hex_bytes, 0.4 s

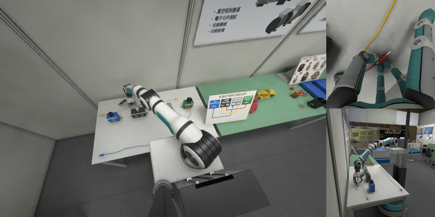R -338 961 627, -16 99 2, 10 0 100, 12, tips 0 -15 147, 109 -35 133, 8 11 147, -8 11 146, -111 -36 131. Base. Camera 976, 0 86 51, 100 0 0

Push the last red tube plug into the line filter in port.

7FE80080680080C81AEB88008F672078582086677E74574A88474B75186281E850800800800
